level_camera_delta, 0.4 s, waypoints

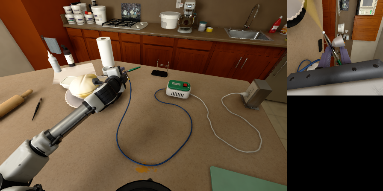R -106 339 560, 15 17 97, -21 -96 20, 25. Base. Head 0 42. Camera 1477, 0 67 74, 100 0 0

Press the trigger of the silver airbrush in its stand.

R489500444500520500496 B500500500
